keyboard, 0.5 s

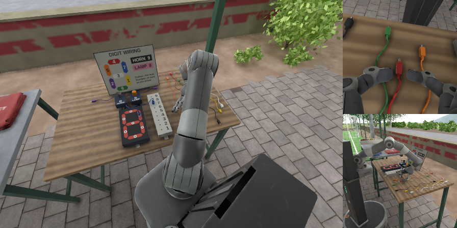R 139 722 584, 15 70 -70, -94 -11 -31, 25, tips 0 -25 158, 30 124 157, 0 23 160, -30 125 157. Base. Head -41 53. Camera 1559, 0 80 60, 100 0 0

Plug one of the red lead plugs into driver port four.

> d1 f21 s14
